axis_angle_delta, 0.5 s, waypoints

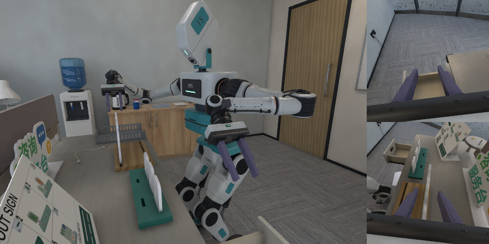R 519 -192 1012, 13 72 -68, 98 -18 0, 53. L 326 596 921, 14 75 -64, 98 -18 0, 54. Base. Camera 729 978 1208, -46 -85 -24, -88 48 -2

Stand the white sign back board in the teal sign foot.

right position: 0.0 0.0 0.0; rotation: -0.88 0.39 -0.25 0.1
left position: -1.0 3.2 0.3; rotation: 0.97 -0.26 -0.02 0.6
base: 0.0 0.0 0.0
